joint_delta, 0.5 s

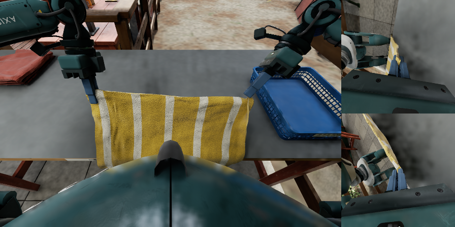R joints 90 62 -84 97 -52 92 -22, 401 -229 960, -32 51 -80, 78 -34 -53, 3. L joints 101 48 -96 101 -64 104 -35, 387 220 950, -39 -1 -92, 92 0 -39, 3. Torso joints 320. Base. Head 0 52. Camera 104 0 1241, 62 0 -79, 0 -100 0

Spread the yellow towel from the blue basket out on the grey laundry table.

R474451489411469475499497 L468467494428448472449497 B500500500
